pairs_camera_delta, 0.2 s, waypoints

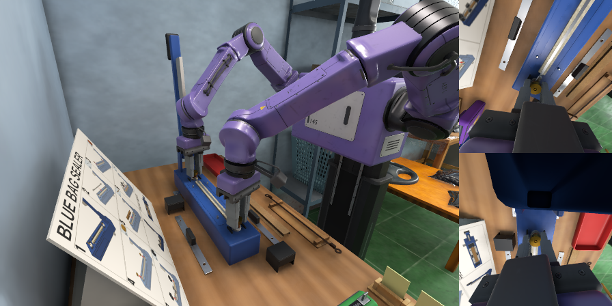R -116 60 759, -3 93 37, 73 -23 64, 22. L 18 153 540, -4 93 37, 68 -25 69, 22. Base. Camera 1231, 3 -93 -37

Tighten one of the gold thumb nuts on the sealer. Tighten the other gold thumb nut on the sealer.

R: position x=-1 y=+0 z=+0 rotation rx=-0.1 ry=+1.5 rz=+0.7 grip=-8 | L: position x=+0 y=+0 z=+1 rotation rx=+0.0 ry=+0.4 rz=+0.1 grip=-6 | base forward=+0 left=+0 turn_left=+0.0
